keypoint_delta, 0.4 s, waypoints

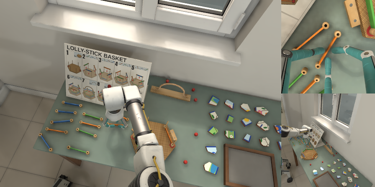R -64 945 330, 0 100 -1, -5 -1 -100, 19, tips 0 -16 199, 13 8 199, -14 8 199. Base. Camera 972, 5 88 47, 100 -6 0

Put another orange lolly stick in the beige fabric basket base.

R500513501500500487501500512t500506500i494497500m506497500 B500500500
